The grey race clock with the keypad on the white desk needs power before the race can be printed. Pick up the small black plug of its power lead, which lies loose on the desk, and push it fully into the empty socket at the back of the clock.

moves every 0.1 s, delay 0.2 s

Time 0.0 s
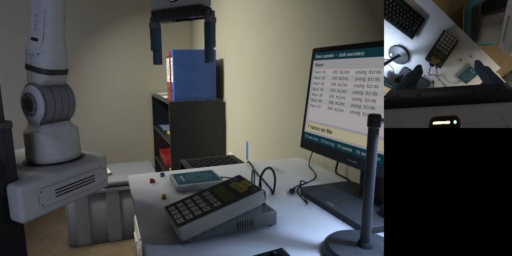C510 R499492413500600500413500548110e419415458

hold
R507503505
R518509513
R530516521501500499500
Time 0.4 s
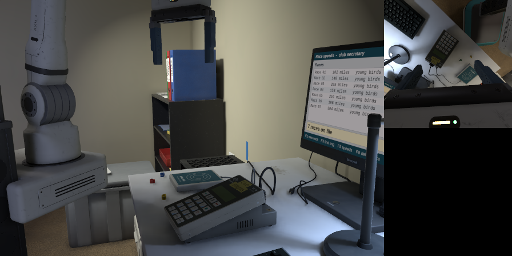C510 R499492413500600500413500548110e419415458

R536521525502500499460
R538525527502501499460
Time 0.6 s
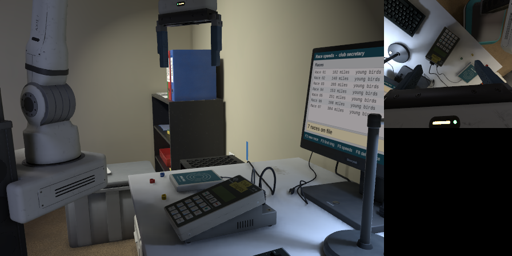C510 R503494416500600501413500548110e421416458

R538528527502501499460
R537530526502500498460
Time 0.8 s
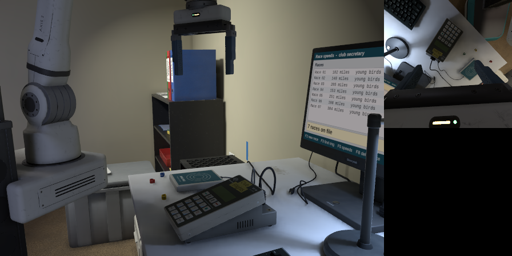C510 R511499422500600502413499549108e426417457

R536531525502500498460
R536533525502501498460
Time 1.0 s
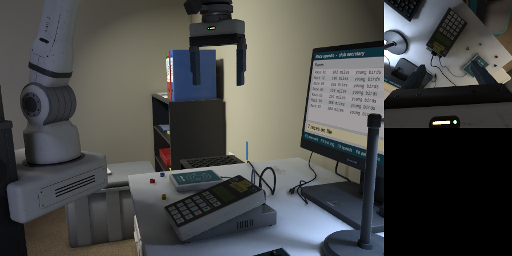C510 R519505427501600503413499549090e432419456

R535534525503501498460
R534535524503501498460
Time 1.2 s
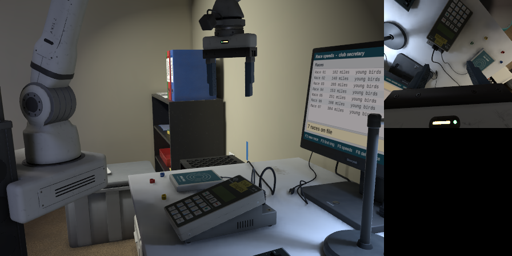C510 R526512433502600505413500549072e439421456

R533536523502500498462
R532537523502500498500
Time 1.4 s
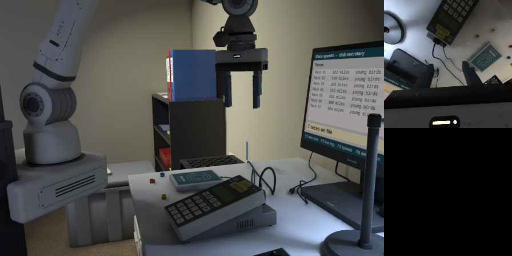C510 R534519438503600507413499550054e446424456

R532537523503501498500
R531538521503501498500
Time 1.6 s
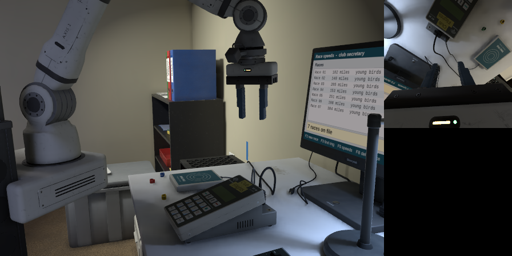C510 R539525442504600507414500550041e453428456

R531539521502501498500
R530539521502501498500
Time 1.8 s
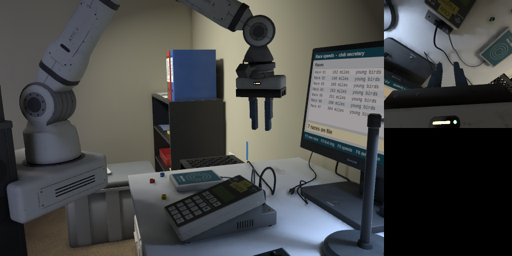C510 R547535448505599510414499551021e460432456

R529540521502500498500
R529541520502500498500
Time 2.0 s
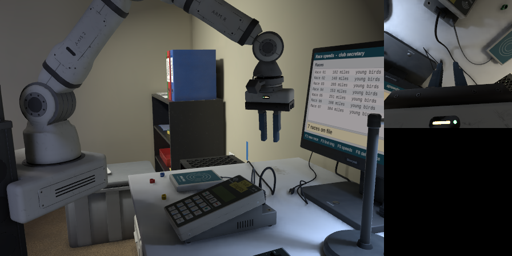C510 R553543452506599511414500551021e467438457

R529541521502501498500
R526537518502501498500
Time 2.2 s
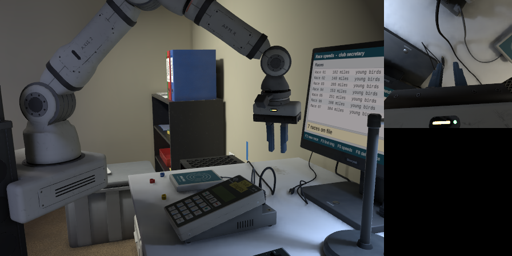C510 R559552457507599512414500551021e473444458

R522533515
R514522510
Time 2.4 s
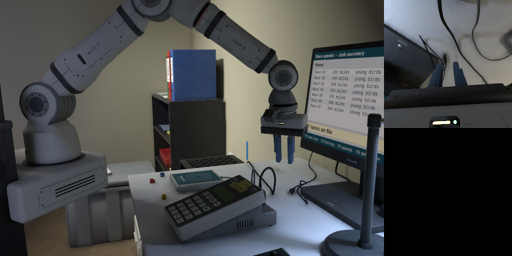C510 R565560461508599514415500552021e480451459

R506510505
hold
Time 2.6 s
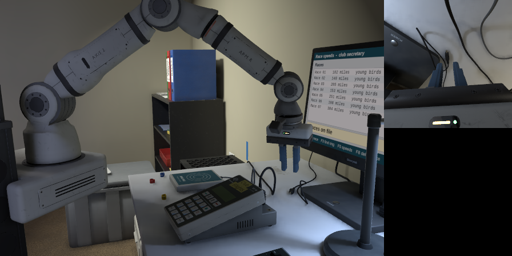C510 R569567464509599514415500552021e485457460

hold
R500502500501500500496
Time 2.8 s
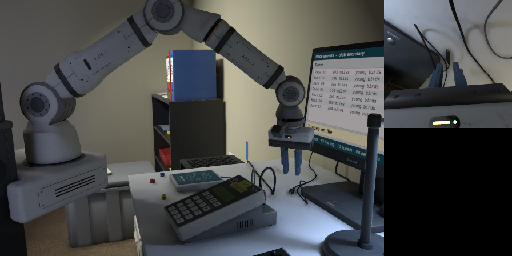C510 R570568465509599514415500552021e486459461

R500513500501499500500
R500524499
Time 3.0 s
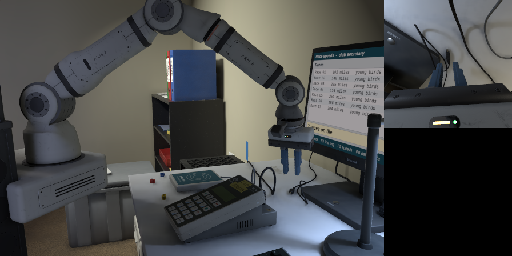C510 R570568465509599515415500552021e486459461

R500528500500499500500
R500523500500499500497
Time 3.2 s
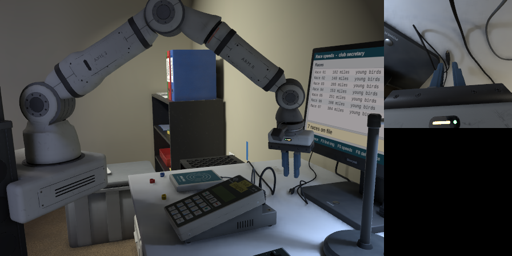C510 R570571465509598515414500551017e487460461

R500517500
R500512500500499500500
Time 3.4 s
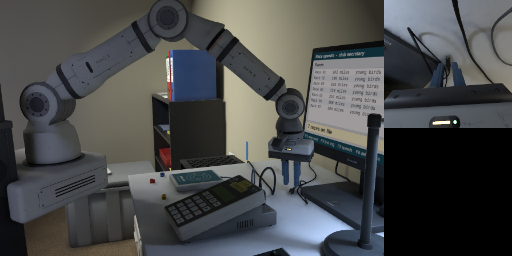C510 R570577465509598515414500551014e489463461

R501506500498492501500
R501502499497485501500
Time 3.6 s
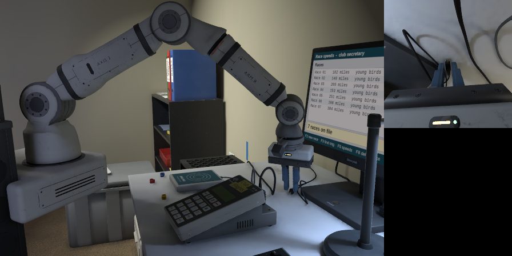C510 R570580464509598516414500551014e490466460

R500501499496483502500
R499501500494484502500
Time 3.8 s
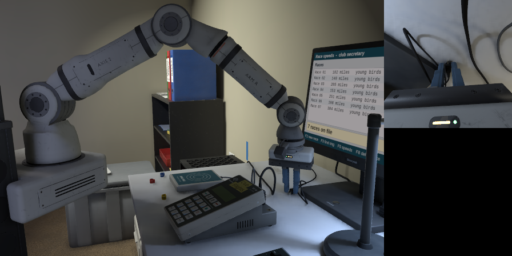C510 R570581464507599514410500544014e491467461

R499500501491485503500
R499500500490485503500
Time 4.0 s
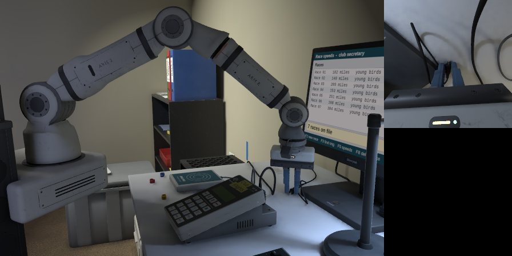C510 R570582464505599513406500535014e492468461

R498500500488485502500
R497500501487486502500
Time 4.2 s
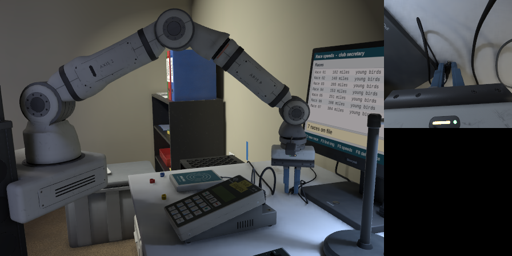C510 R570582464501600506403500522014e492469463

R497499502486487501500
R497499502486488501500
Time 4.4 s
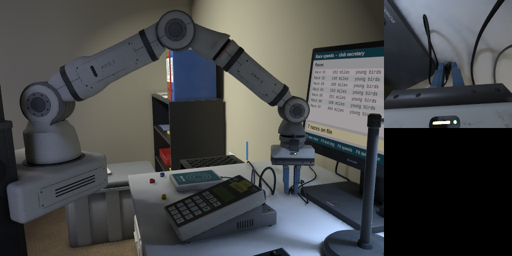C510 R569582464500600497401500512014e493470465

R497499501485489500500
R497499501485489500500
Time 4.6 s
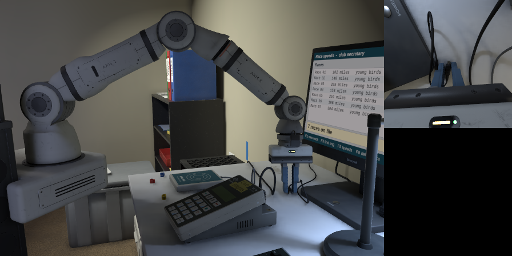C510 R569582465500599487400500502014e493470469

R498499501485489499500
R499498501484490498500
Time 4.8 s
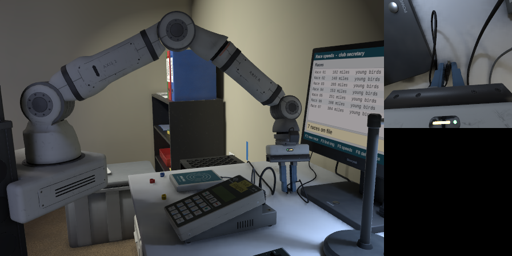C510 R568581465501597476400500494014e492469472

R500498501484490497500
R500499501484491497500
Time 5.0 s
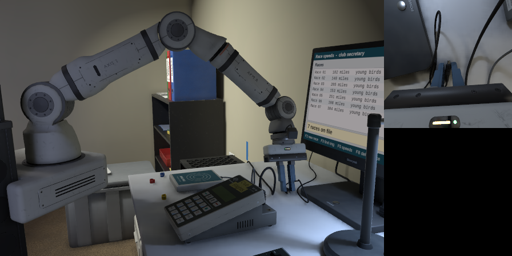C510 R568581465503595469401499488014e492469476

R500500501484491496500
R500500502484491496500
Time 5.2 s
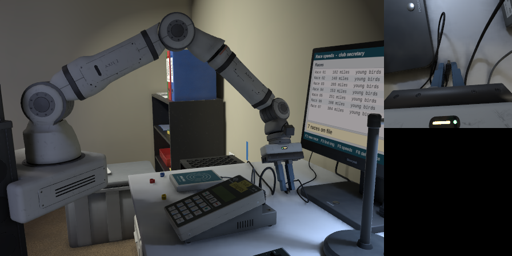C510 R568581465509589456402500480014e491469479

R500499502484491495500
R500499501484492495500
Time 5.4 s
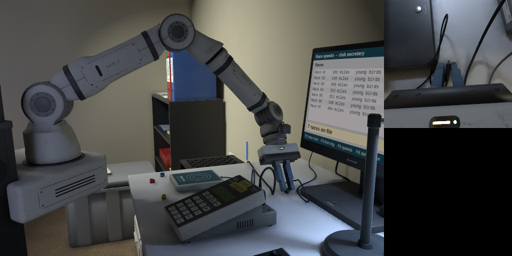C510 R568581465515583447404500473014e491469483

R499500501483492495500
R500500500484492494500
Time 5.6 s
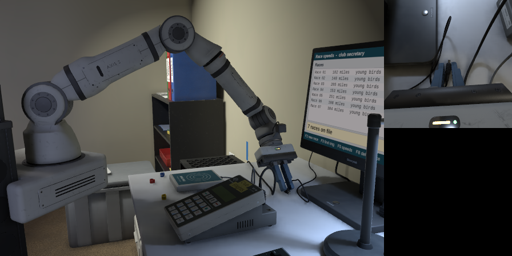C510 R568581466521576439406500467014e491470486

R500500500484492493500
R500499500485493493500
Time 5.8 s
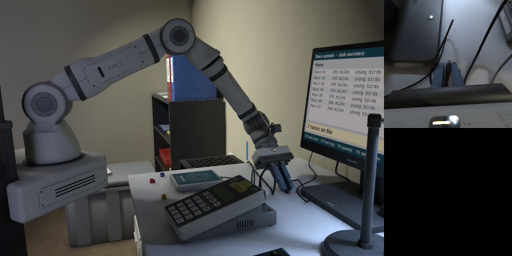C510 R568581466528567431408499462014e491471489

R500500501486494493500
R500501501488495494500
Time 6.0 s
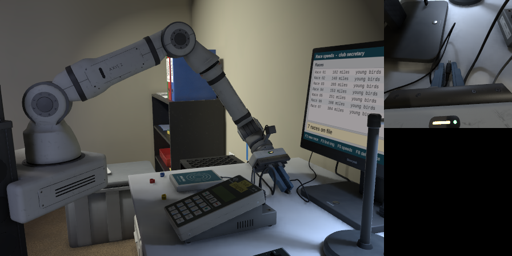C510 R568580466535558426410500457014e491473492

R500502500493497496500
R500503500
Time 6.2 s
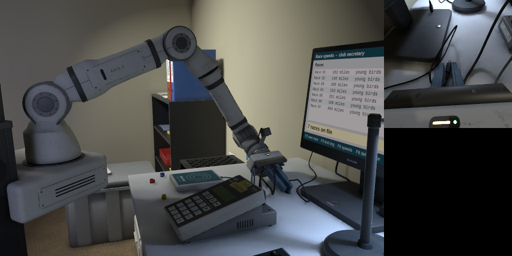C510 R568580466541548423412500453014e491475494

hold
hold
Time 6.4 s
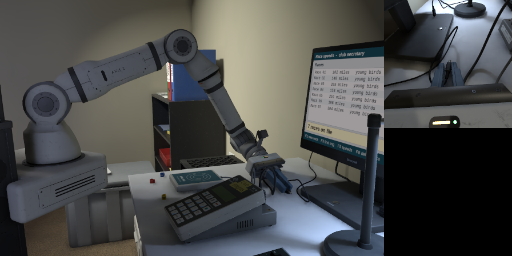C510 R568581466544544422413500451014e492478495

R500502499500500501493
R500502499500500501493
R500502499501500501486
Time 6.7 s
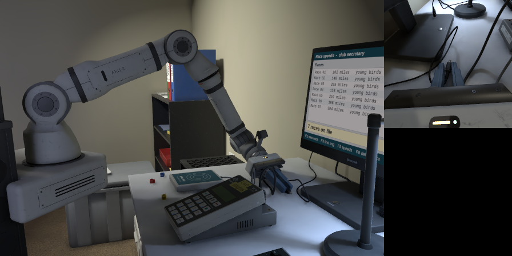C510 R568581466544544421413500451014e492478496

hold
hold
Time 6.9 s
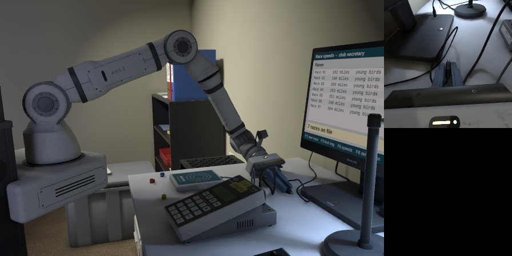C510 R568581466544543421413500451011e492478496

hold
hold
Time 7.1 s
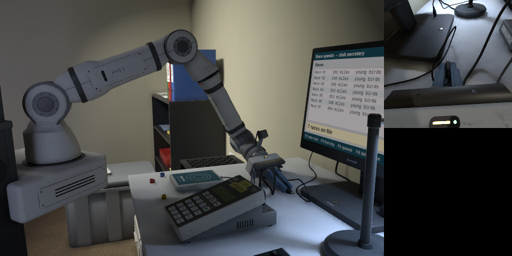C510 R568581466544544422413500451010e492478496

hold
R498487497505500503500
R497472495510500506500
R495461490514501508500
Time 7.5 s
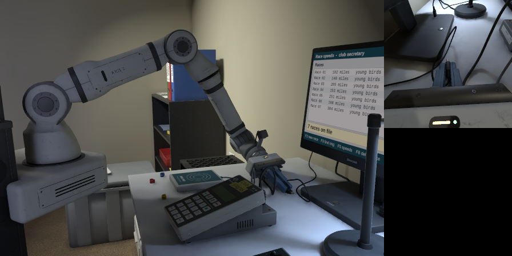C510 R568581466544544421413500451010e492478496

R492463487516501510500
R492467484517500510500
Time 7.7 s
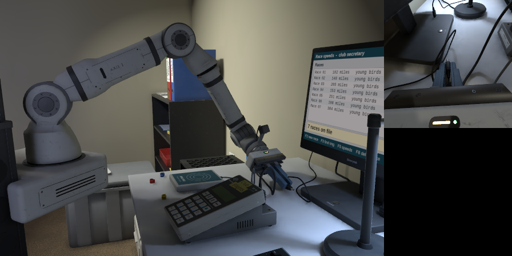C510 R568575465542550425413500451010e489471493

R490470482517500510500
R490474480517500511500
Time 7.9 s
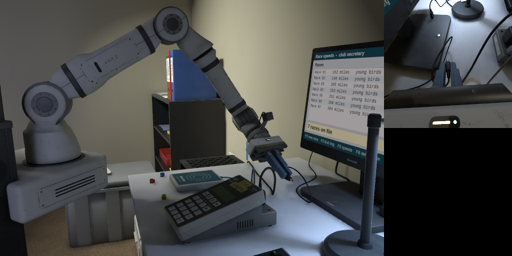C510 R566568463538561431413499451010e485461488

R490477479517500511500
R490480478517500510500
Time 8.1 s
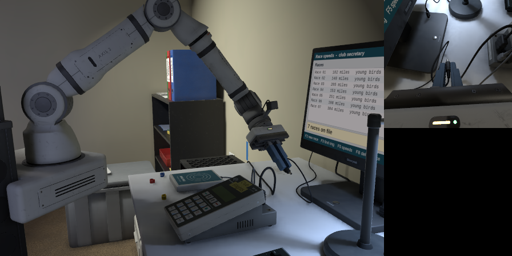C510 R564561459533572439413499451010e480452482

R489482478517500510500
R489484478517499511500
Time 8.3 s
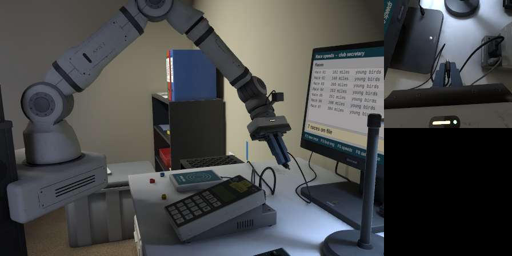C510 R562557455527581448413498451010e477447476

R488487478517499511500
R489489477517499510500
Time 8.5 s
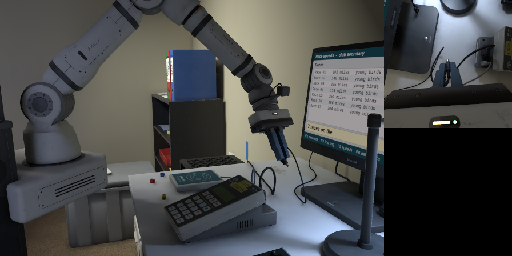C510 R560553450521589459413498451010e474443470

R489491477517499510500
R489492477518499510500
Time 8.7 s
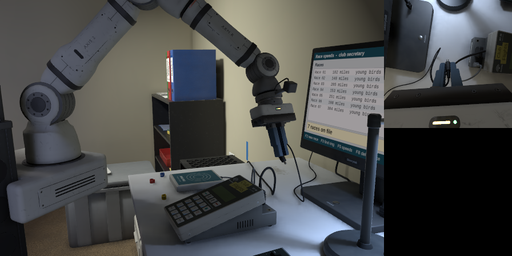C510 R558550445514594470414497450010e472442465

R489495477518500510500
R489498477517500510500
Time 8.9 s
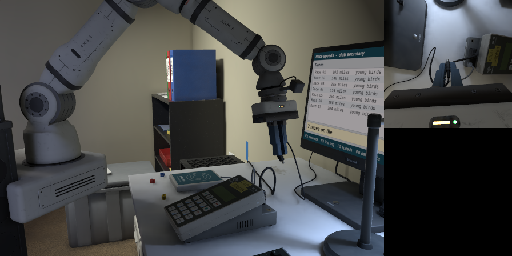C510 R556548441508598482414497449010e471441460

R489501477517499510500
R489504477517499510500
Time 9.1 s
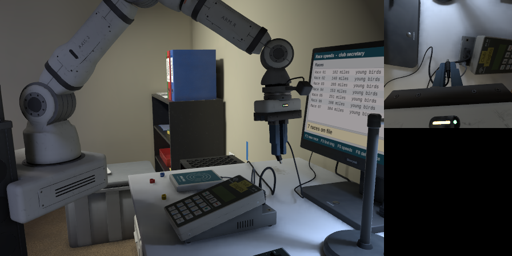C510 R553546436501600495414498448010e472443454

R490508476517499510500
R490515477517500510500
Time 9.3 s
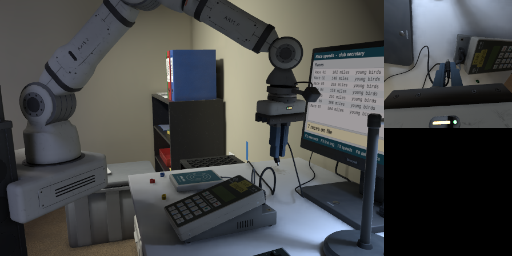C510 R551546431493600507415498447010e474446448

R491521479517500509500
R493529485512500507500
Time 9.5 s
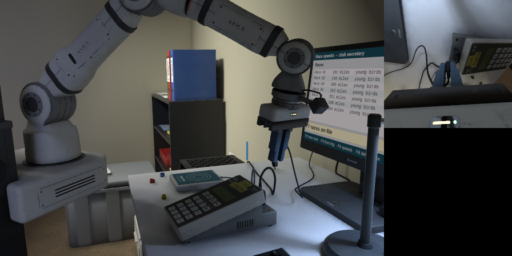C510 R549548426486597519415499447010e477451442

R495531490507500504500
R497522496
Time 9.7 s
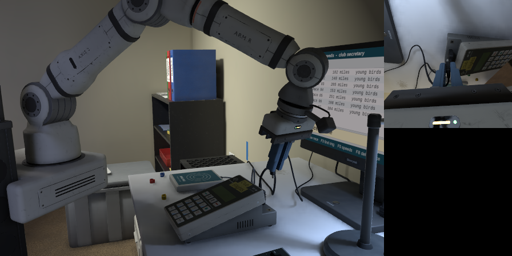C510 R547552421480593531415499447010e480459435

hold
hold
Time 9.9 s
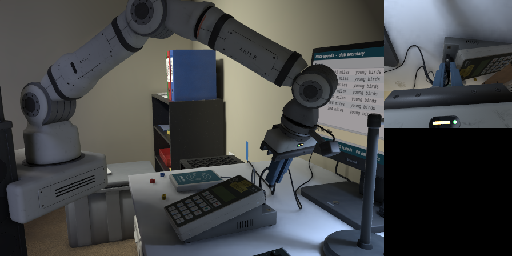C510 R546559419476590537415500447010e482465432

hold
R499507500
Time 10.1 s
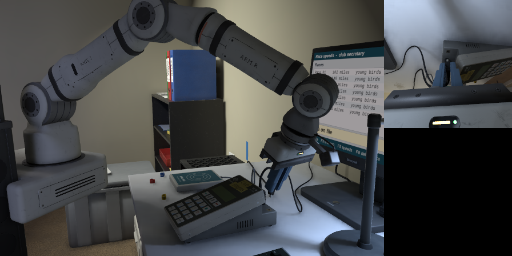C510 R546561419476590537415500447010e483466431

R498514500
R498517500
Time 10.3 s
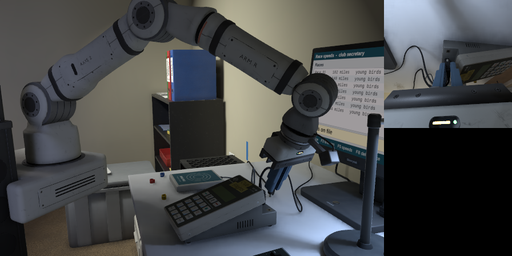C510 R546561419476590537415500447010e483466431

R499515500
R499512500
